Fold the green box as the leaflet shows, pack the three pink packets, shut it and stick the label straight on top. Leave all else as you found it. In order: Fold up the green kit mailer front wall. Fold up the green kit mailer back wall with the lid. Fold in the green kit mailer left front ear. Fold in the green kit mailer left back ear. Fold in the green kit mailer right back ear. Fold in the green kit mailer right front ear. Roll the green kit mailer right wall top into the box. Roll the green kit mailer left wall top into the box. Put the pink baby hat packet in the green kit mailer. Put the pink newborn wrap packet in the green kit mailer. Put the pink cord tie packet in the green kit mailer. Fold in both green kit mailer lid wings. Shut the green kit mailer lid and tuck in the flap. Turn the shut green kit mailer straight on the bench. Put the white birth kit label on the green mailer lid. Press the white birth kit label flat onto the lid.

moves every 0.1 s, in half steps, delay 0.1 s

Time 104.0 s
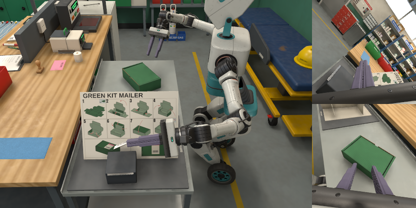C539 R491687600469574441411500547047e558664692 L473661404401517500486416553000e590684448

L532394574487514502500e496482496
L532398577487516502500e486478495
L533400578487516502500e480476495
L532406583489518500500
L531414587489518500500
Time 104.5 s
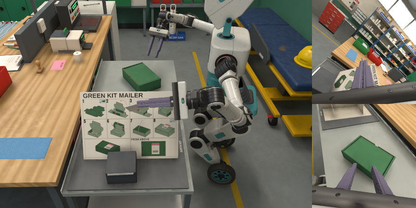C539 R491687600469574441411500547047e558665692 L483633425402517512494424564000e587677447

L527422591489520500500
L527428597487522499500
L524438603489524497500
L521450608490524496500
L517470616493526496500
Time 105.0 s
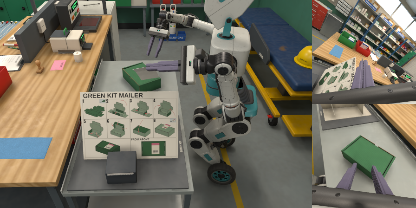C539 R491687600469574441412500547047e558664692 L491613452407521529507431572000e576668447

L513490620493526496500
L506512619494526495500
L499530620498526493500
Re499500501 L495546616501526493500e510514498
L490558612504524493500e517516500
